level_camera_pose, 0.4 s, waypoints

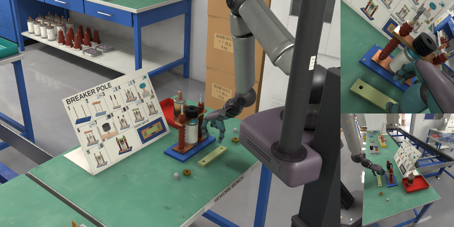R 173 866 1392, 0 100 -1, -76 0 65, 45, tips 15 17 125, 24 77 125, 6 77 126, -10 40 66, -21 39 60. Camera 1756, 0 48 88, 100 -1 0
R543716598500600499424500565045t500500500i500500500m500500500r500500500l500500500

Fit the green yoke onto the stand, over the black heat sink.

R544731597500600500424500565046r500500499
